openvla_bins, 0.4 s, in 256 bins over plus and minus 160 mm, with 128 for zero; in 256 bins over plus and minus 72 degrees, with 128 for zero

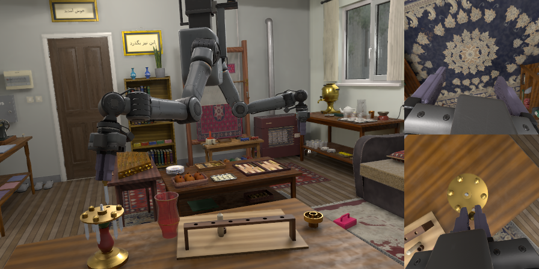R -277 119 920, -5 98 -19, -95 1 31, 14. L 581 -18 1905, 6 98 17, -13 18 -98, 94. Base. Camera 1340, -6 -98 -17

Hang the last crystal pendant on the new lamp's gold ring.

130 161 133 128 128 128 0 128 128 128 128 128 128 255 128 128 128
